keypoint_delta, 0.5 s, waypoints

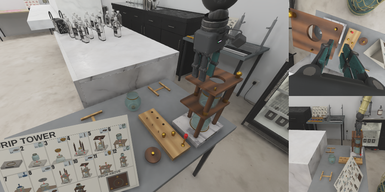R 206 235 417, 12 99 11, -82 16 -54, 30. Camera 1382, 0 64 77, 100 0 0

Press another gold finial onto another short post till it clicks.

R449595488495502495495499495
